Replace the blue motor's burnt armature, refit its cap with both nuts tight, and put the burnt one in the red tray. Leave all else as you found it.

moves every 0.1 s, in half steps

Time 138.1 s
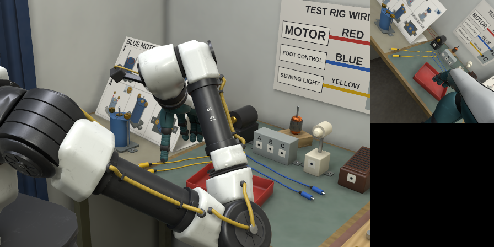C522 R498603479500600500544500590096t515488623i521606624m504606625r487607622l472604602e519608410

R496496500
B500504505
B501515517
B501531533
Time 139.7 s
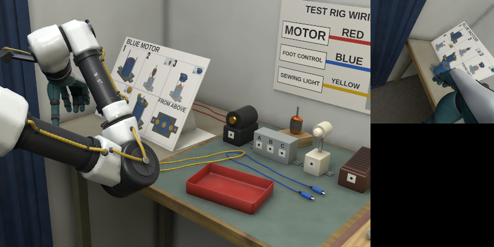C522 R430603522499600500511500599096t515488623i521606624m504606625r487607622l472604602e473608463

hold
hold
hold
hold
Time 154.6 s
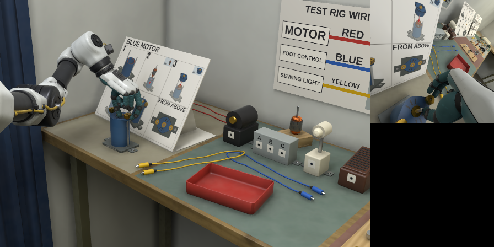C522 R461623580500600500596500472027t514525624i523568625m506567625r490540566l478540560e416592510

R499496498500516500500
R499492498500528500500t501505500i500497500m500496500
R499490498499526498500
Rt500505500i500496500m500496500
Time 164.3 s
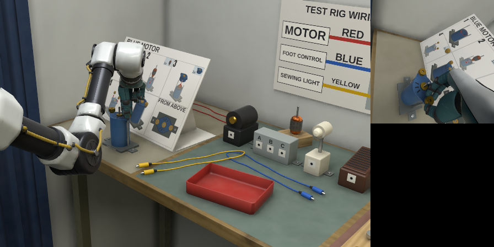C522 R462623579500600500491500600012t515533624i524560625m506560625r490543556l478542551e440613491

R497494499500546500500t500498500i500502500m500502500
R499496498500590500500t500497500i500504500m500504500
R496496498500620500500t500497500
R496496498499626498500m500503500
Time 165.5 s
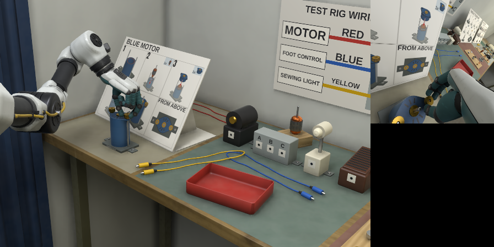C522 R462622580500600500597500477015t514531625i524561625m506561625r490540566l479539560e417593510

R498496497500540500500t502507498m500498499r500500499l500500499
R498496497500514500500t501513497i499497498m499495498r500500497l500500498
R496496498500480500500t501512497l501500497
R498496497500454500500r500500497
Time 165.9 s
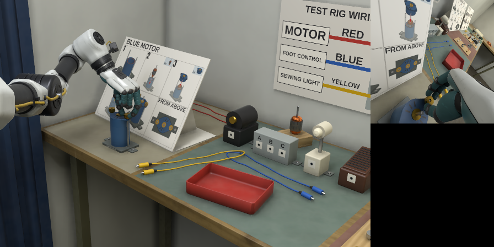C522 R462622580500600500592500461012t515533624i524560625m506561625r490540564l479539558e417587512

R497496495500436500500t501509498i499496499r500500497l501501497
R498496497500426500500
R498496497500408500500t499508498r500500497l500500498
R501496497500392500500t498510497i499494498m500495498r500500497l500500498
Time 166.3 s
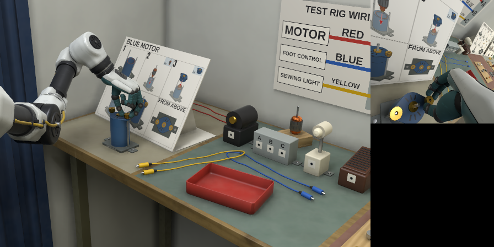C522 R462622580499600500599501510012t516533625i523561625m506561625r490540561l479540555e417603505

R500496496502380499500t498509497i499495498m500496498l500500498
R499496498502376499500t498510496m500496498r500501497l500501498
R499496498502372499500t499512496i499495498m500495498l500501498
R499496498500372500500t499513496i499494498
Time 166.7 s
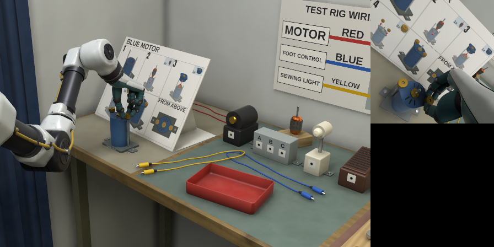C522 R462622580500600500570500571012t516533624i523560625m506560625r491541558l479540553e425615496

R499496498500372500500r499501499l500501499
R499496498500382500500t499509498i500496499m500497499
R499494498501422502500t500502500i500499500m500499500r500500501
R499496498501474502500t500498500i500501500m500501500r501499501l500499501
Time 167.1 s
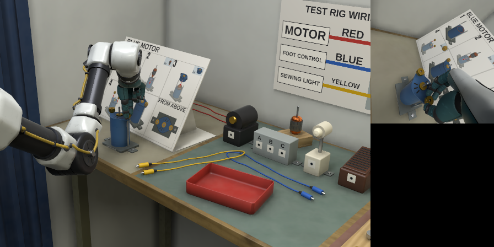C522 R462622579501600500494500600013t516533625i524561625m506560625r490541557l478541551e439613492

R497496499501542502500t500496500i499503500m500503500
R497498499500592500500
R495496499500620500500m500503500
R496496498500630500500i500501500r500500502l501500502
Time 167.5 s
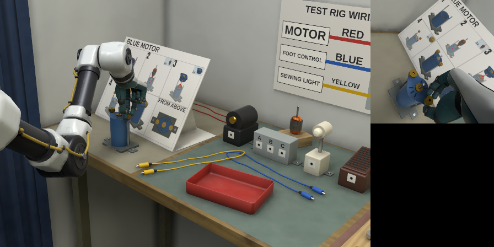C522 R462622579500600500537500593019t516529625i523563625m506563625r491541558l478540552e431616493

R497496499500632500500t499499500i501501500m500502500r499500504l501499504
R497496499500630500500i501501500r499499504l500499503
R497496499499628498500r500498503
R497494499499620498500t500506499i500496500m500496500r500500505l500500504
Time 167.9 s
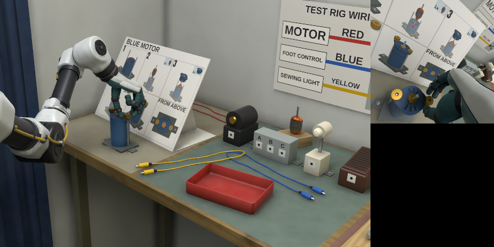C522 R462622579499600500590501543021t515528625i524564625m506565625r490540562l479539556e418609502

R497494499499602498500t500506499
R496494498499582498500t500506500m500496500
R498496497499570498500t500499500i500496500m500496500
R498496497500560500500t501501500i499500500m500499500
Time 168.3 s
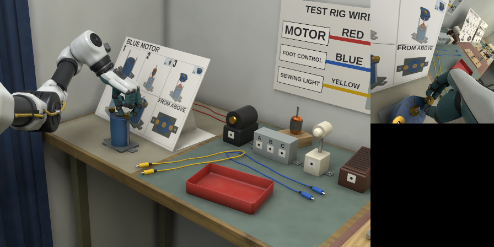C522 R462622580500600500597500476014t514532625i524561625m506562625r490540566l479539559e416593510

R498496497500538500500t502506498i499498499m500498499r500500499l500500499
R498496497500512500500t502512497i499497499m500496498r500500497l501500497
R498496497500476500500t502513496i499495498m500495497
R498496497500450500500t501509498i500496499m500496499r500500497
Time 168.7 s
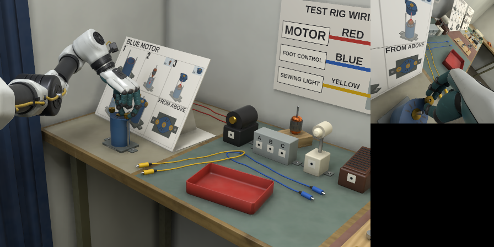C522 R462622580500600500594500465013t515533624i523560625m506561625r490540564l479539557e417588512

R498496497502436499500r500500497l501500498
R498496497502426499500t499508498l500500498
R499496498500408500500m500496498r500500497l500500498
R499496498500390500500t499509497r500500497l500500498
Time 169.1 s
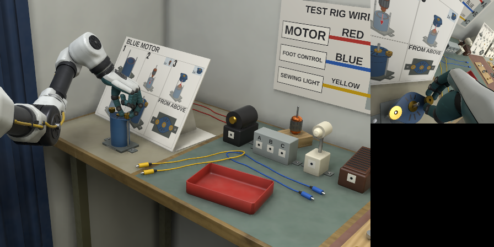C522 R462622580499600500599501512012t516533624i524560625m506561625r491540561l479539555e417604505

R499496498500378500500
R499496498502374499500t499511497i499496499r500501497l500501498
R499496498502372499500i499495499
R499496498502372499500t499512496i499495498m500496498
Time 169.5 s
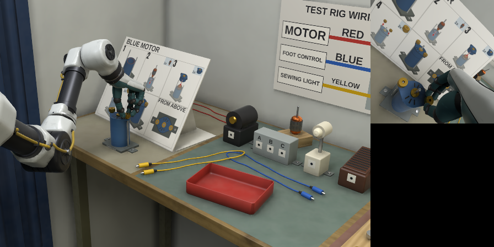C522 R462622579500600500560500580012t516532624i524560625m506560625r491541558l479540552e425615495

R499496498500372500500r499501499l500501499
R497496499500386500500
R497494499501428502500t499512496r499501499l500501499
R497494499501470502500
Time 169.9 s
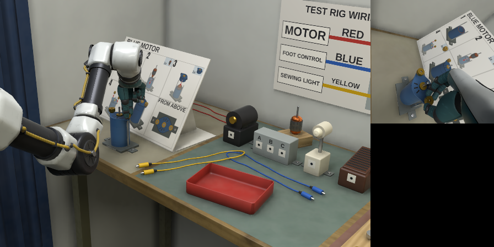C522 R462622579501600500493500600012t516533624i524560625m506560625r490542557l478541551e440613492

hold
Ri499495499r500502499
Rt499511497i499496499m500496499r500501500
Rt499505499i500498500m500498500
Rt500499500i500501500m500501500r500499500
